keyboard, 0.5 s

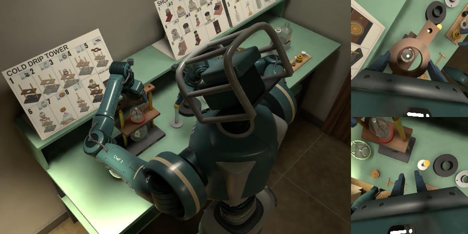R 17 1004 1029, -38 92 9, 25 1 97, 27. L -171 964 1005, 14 94 32, 91 0 -41, 92. Base. Camera 1244, 0 74 68, 100 0 0

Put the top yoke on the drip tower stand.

L> f11 w1 x8
